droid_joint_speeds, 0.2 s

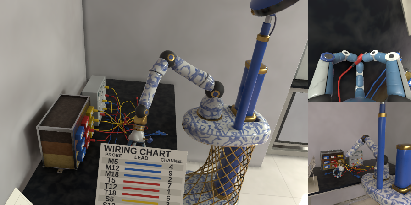R joints 14 55 40 104 -27 13 25, 548 247 5, 19 47 -86, 96 8 26, 14, tips 0 -14 131, 14 8 130, -12 8 131. Torso joints 568. Base. Camera 678 1334 990, -17 -85 -50, -99 15 7

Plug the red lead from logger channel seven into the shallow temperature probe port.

[0.00, 0.00, 0.00, 0.00, 0.00, 0.00, 0.00, 0.93, 0.000, 0.000, 0.000, 0.000, 0.000, 0.000, 0.000, 0.000, 0.000, 0.000, 0.000, 0.000, 0.00]
